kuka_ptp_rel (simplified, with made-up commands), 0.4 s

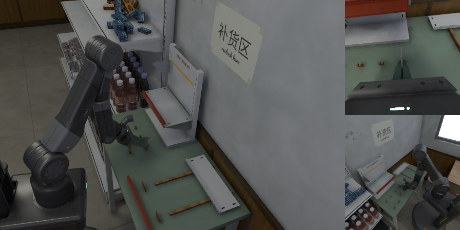R joints -35 47 128 -155 43 -3, 422 251 878, 72 16 -68, 22 -98 0, 2. Torso joints 482. Base. Camera 305 -817 1884, 19 76 -62, 98 -20 6

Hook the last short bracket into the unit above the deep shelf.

PTP_REL {A1 -0.08, A2 -12.19, A3 0.21, A4 7.63, A5 -10.56, A6 -9.44}
GRIP(0.1)
